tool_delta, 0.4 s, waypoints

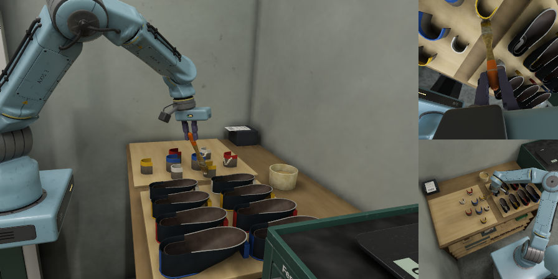R -56 239 855, 15 99 3, 92 -13 -37, 16. Camera 416, 1 28 96, 100 -3 0

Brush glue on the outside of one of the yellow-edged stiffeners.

R502531489498504461484
